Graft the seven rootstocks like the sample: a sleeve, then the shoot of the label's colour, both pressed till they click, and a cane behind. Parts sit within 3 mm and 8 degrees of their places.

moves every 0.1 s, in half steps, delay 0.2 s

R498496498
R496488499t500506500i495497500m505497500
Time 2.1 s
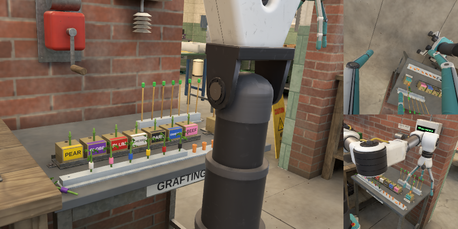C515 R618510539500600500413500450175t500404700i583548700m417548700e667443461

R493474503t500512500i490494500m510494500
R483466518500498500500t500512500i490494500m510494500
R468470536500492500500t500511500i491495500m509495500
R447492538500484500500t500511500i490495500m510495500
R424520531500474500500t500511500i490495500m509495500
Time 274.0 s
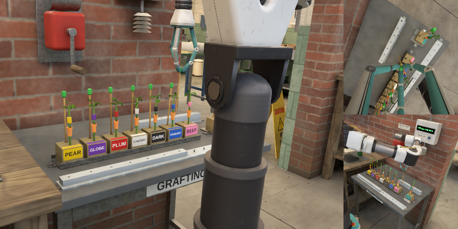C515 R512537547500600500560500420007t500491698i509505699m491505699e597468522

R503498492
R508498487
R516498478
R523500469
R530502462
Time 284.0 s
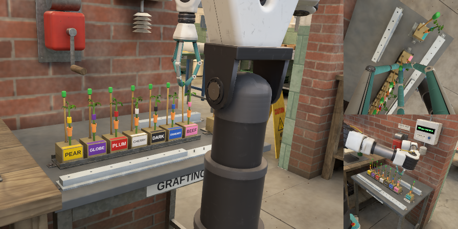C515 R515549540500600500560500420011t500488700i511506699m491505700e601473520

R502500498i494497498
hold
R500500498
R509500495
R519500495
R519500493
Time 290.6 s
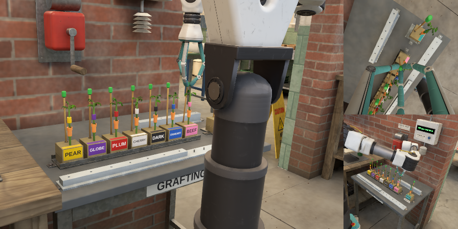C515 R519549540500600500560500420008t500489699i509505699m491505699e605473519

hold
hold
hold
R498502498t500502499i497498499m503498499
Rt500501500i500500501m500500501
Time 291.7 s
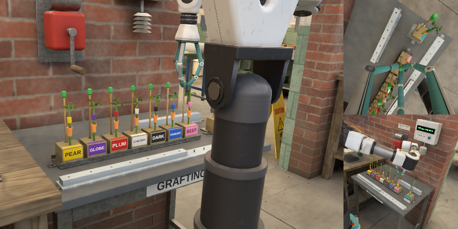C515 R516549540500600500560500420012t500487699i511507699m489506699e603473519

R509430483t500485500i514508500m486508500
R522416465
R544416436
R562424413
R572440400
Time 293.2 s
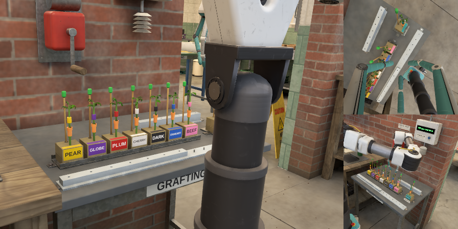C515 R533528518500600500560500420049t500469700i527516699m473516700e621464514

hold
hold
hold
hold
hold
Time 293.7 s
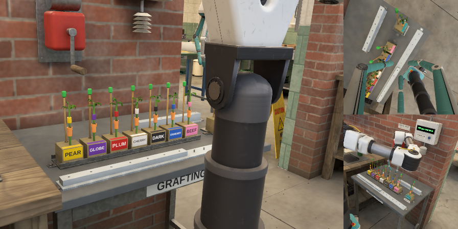C515 R533528518500600500560500420049t500469700i527516699m473516700e620464514

done
